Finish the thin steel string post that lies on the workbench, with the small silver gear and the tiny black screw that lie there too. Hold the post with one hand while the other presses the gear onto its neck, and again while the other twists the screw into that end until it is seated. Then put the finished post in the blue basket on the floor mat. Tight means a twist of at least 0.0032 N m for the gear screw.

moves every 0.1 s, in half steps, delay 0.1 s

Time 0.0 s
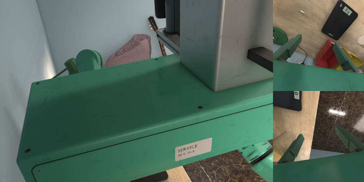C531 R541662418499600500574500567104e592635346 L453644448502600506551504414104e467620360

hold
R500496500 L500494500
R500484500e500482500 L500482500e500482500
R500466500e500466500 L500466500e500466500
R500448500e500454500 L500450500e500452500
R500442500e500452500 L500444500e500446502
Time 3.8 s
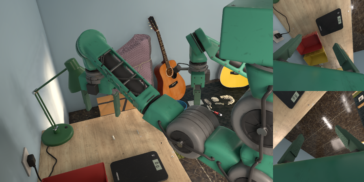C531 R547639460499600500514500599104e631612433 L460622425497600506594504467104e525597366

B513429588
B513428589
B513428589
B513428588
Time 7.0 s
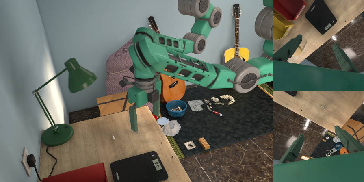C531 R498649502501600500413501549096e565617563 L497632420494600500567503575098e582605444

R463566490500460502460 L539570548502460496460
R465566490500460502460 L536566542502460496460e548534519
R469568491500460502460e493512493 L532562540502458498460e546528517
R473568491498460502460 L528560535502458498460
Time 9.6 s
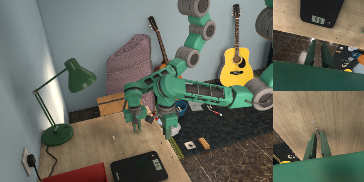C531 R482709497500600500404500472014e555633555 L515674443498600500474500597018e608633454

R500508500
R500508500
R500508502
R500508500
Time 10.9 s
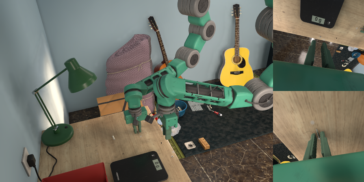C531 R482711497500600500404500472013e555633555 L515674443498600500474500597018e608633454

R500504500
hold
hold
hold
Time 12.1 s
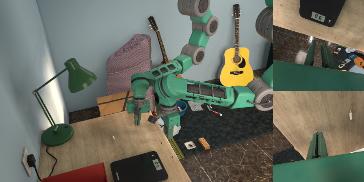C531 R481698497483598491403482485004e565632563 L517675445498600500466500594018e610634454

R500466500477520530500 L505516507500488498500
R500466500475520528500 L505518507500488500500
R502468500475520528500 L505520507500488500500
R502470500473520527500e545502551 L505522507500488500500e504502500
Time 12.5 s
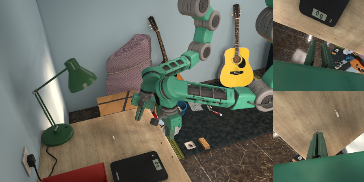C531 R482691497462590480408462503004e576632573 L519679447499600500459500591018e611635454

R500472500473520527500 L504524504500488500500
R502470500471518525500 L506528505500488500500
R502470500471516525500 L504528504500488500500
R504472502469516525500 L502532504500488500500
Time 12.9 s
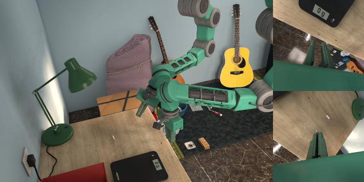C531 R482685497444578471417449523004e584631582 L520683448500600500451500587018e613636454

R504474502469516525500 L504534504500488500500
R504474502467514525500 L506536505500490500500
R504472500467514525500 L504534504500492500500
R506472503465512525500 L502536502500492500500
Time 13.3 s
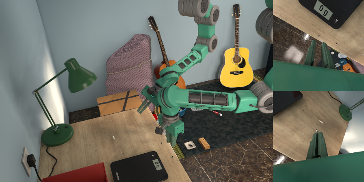C531 R483679497429560464430443543004e589629591 L520690449500600500444500583018e614637454

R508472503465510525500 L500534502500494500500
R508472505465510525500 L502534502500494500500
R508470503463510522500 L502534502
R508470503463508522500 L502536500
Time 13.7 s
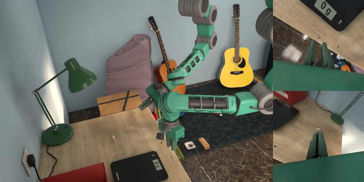C531 R484674498418538458443445561004e591628599 L521697449500600500441500580018e615639454

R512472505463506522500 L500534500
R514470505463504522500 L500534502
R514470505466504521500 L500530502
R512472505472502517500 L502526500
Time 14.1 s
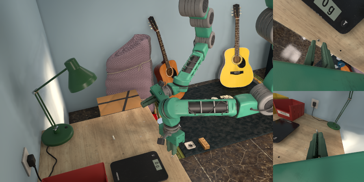C531 R487668499412515454453454575004e589629604 L521704450500600500440500580018e615640454

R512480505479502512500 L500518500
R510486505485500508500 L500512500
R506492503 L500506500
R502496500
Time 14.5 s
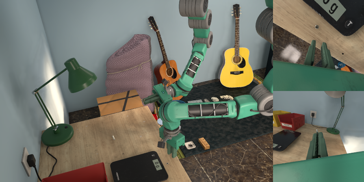C531 R489664500411500454458462582004e587629606 L521708450500600500440500580018e615640454

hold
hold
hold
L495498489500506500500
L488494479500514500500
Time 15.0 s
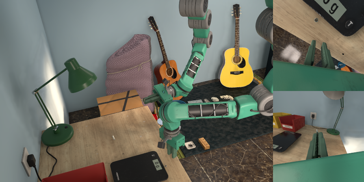C531 R489664500411499454458462582004e587629606 L521708450500600500440500580018e615641454

L483492472500520500500
L483494470500526500500
L485498470500532500500
L485498470500534500500
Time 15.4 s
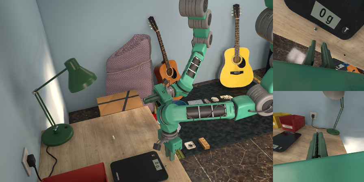C531 R489664500411499454458462582004e587629606 L518707443500600500456500590018e612640454

L483498474500532500500
L484502476500524500500
L482506478500516500500
L484510478
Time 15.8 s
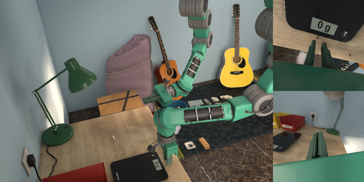C531 R489664500411499454458462583004e587629606 L515707439500600500471500596018e609640454

L488506485
hold
L500500500
hold
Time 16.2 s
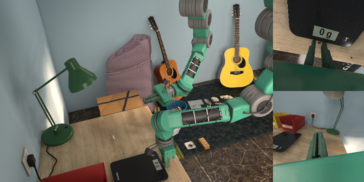C531 R489664500411499454458462583004e587629606 L513708437500600500473500596018e606640453

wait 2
L500502502
L500508502
L498510502
L498512500
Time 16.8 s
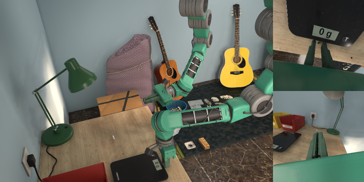C531 R489664500411499454458462583004e587629606 L513709437500600500473500596018e606640453

L498510500
L500510500
L500508500
L500506500
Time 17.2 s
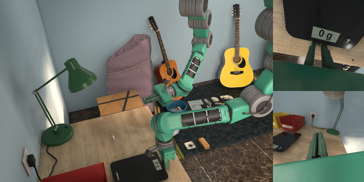C531 R489664500411499454458462583004e587629606 L513711437500600500473500596018e605640453

L500500500500500500482
hold
hold
hold
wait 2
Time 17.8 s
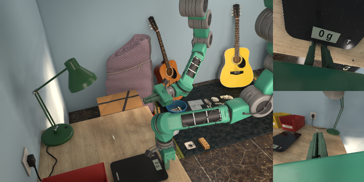C531 R489664500411499454458462583004e587629606 L513711437500600500473500596016e605640453

hold
L500502500
hold
hold
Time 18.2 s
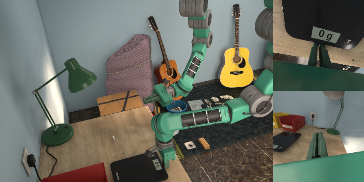C531 R489664500411499454458462583004e587629606 L513711437500600500473500596008e605640453

hold
L502482500
L502460500
L500434502
L499420506500498500500
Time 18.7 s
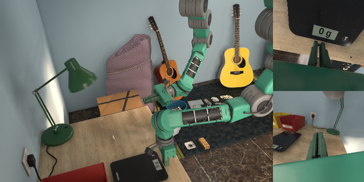C531 R489664500411499454458462582004e587629606 L513706437500600500473500596008e606640453

L497404512502496500500
L496398522504494500500
L492398533506490501500
L489400545508486501500
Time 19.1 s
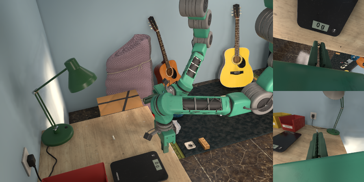C531 R489664500411499454458462582004e587629606 L512688440499600501470498595008e606637453

L484408559510484501500
L481416570510482501500
L477424582510482503500
L476432590510484503500
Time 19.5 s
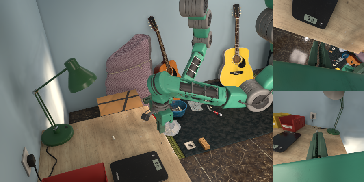C531 R489664500411499454458462583004e587629606 L509670452497600507459492591008e602634453

L476442594512484501500
L474448598512484501500
L471460602510484501500
L471468606510486501500
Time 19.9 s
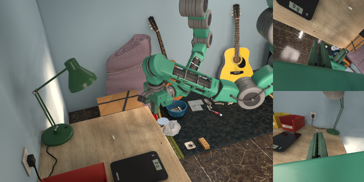C531 R489664500411499454458462583004e587629606 L503658473494599514448485584008e594631456

L471480608510486501500
L469490603510488501500
L472506592506492501500
L476518572504496500500
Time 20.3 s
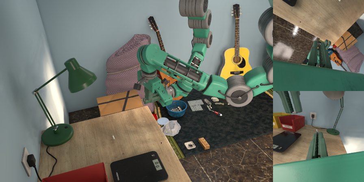C531 R489664500411499454458462583004e587629606 L498655491493598518442481579008e588631460

L485526549
L491526527
L495518510
L498508502
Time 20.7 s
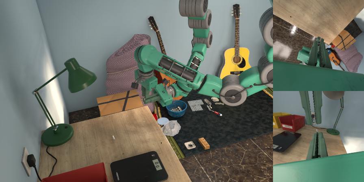C531 R489664500411499454458462583004e587629606 L496660500493598519441480578008e585632463

hold
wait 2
L498504502
L493508505
L495510506
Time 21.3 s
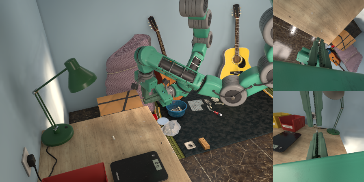C531 R489664500411499454458462583004e587629606 L495660501492598519441480578008e585632463

L496508504
L500506502
hold
hold
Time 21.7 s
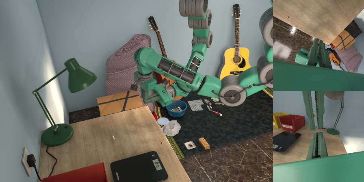C531 R489664500411499454458462583004e587629606 L494662501492598519441480578008e584633463

hold
L500502500
hold
L500504502
hold
L500504502
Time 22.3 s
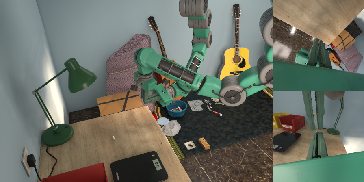C531 R489664500411499454458462583004e587629606 L494662502492598519441480578008e584633463

L498502502502498502500
L498502502507498507500
L498500504515498512500
L498500504521500514500
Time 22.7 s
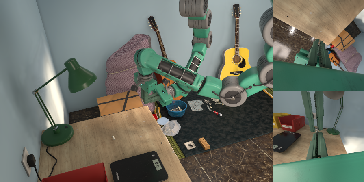C531 R489664500411499454458463583004e587629606 L494663502491597521441478578008e585634463

L498500502521500514500
L498500502513500511500
L500500502506498505500
hold
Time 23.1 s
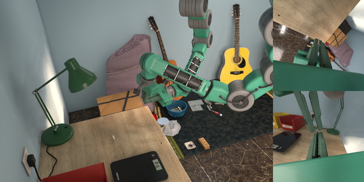C531 R489664500411499454458463583004e587629606 L494663502482593532444463574008e591637460

hold
hold
L498504502
L498508502
L498510504
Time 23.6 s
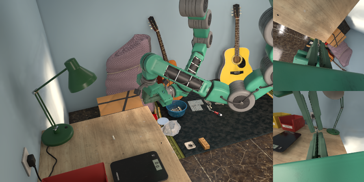C531 R489664500411499454458463583004e587629606 L494663502482593533443463573008e591637460

L498512504
hold
hold
hold
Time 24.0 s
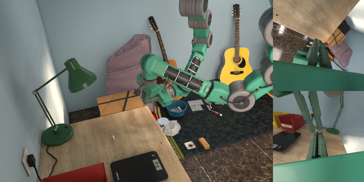C531 R489665500411500455458463583004e587629606 L494664503482593533443463573008e591638460

L500510502
L500512504
L500514504
L500516504
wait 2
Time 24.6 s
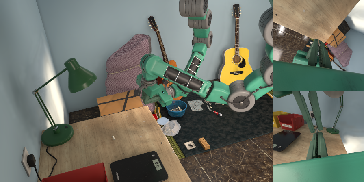C531 R489665501411500455458463583004e587629606 L494664503482593533443463573008e592638460

hold
L500506502
L500502498
L500496498
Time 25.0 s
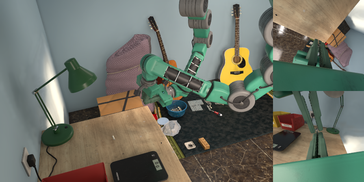C531 R489665500411500455458463583004e587629606 L494664503482593533443463573008e592638460

L500496496500500500510
L500496498500500500508
hold
hold
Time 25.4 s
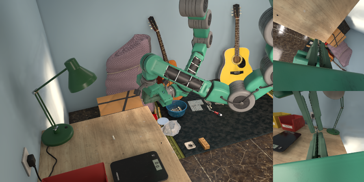C531 R489664500411499454458462583004e587629606 L494663502482593533443463573008e592638460

hold
hold
hold
L502496498
L502490496
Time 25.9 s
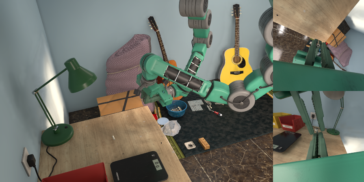C531 R489663500411499454458462582004e587629606 L494663502482593533443463573016e591637460

L502488496
L500492496
hold
hold
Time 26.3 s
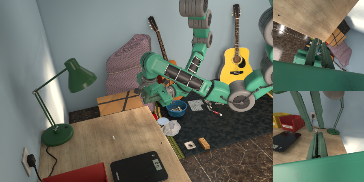C531 R489664500411499454458462582004e587629606 L494662502482593533443463573016e591637460

hold
L500500502500502500492
hold
L500500500500500500500
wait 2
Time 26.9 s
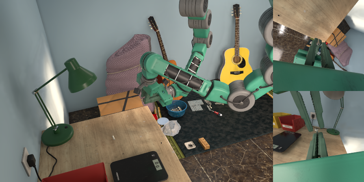C531 R489664500411499454458462583004e587629606 L494662502482593533444463574015e591637460

hold
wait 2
L500502502
L500506502
L500508504
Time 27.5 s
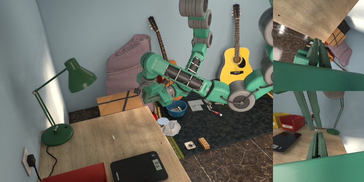C531 R489664500411499454458462583004e587629606 L494662502482593533443463574007e591637460

L498510504
L498512504
L498512504
L500512502
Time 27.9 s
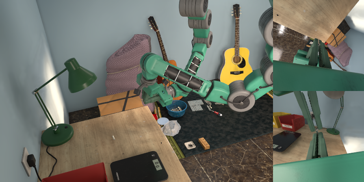C531 R489664500411500454458462583004e587629606 L494663502482593533443463573006e591637460

L500510502
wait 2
L500510502
L500512504
L500514504
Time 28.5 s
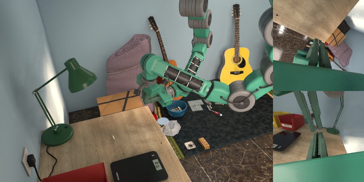C531 R489665500411500455458463583004e587629606 L494664503481593533443463573006e592638460

L500516504
hold
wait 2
L500514504
L500516504
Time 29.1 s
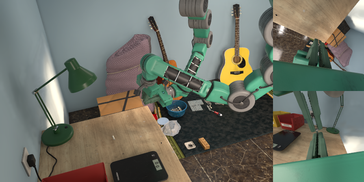C531 R489665501411501455458462583004e587629606 L494664503481593533443463573006e592638460

L500516504
hold
hold
L500506500
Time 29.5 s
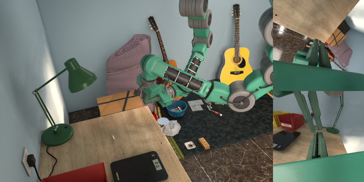C531 R489665501411501455458463583004e587629606 L494665503481593533443463573006e592638460

L500500498
L502494496
L503490494500500500509
hold
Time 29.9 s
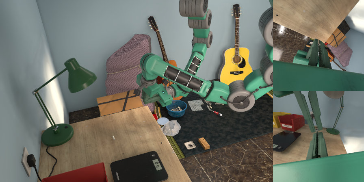C531 R489664500411499454458462583004e587629606 L494663502482593533443463574006e591638460

hold
hold
L500498500
hold
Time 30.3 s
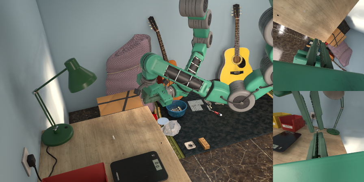C531 R489664500411499454458462582004e587629606 L494663502482593533443463574015e591637460

L500500500
L500504502
L500506502500500500485
L500506502
